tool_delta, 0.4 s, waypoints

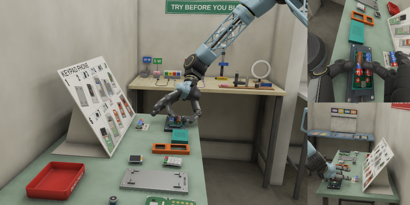R 112 357 1016, -29 70 -65, -95 -29 11, 18, tips 0 -23 159, 30 107 170, 0 18 161, -30 107 170. Camera 387, 1 27 96, 100 -2 0

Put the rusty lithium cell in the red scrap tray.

R504502497500500500482t500520487i500490505m500468478r500490505
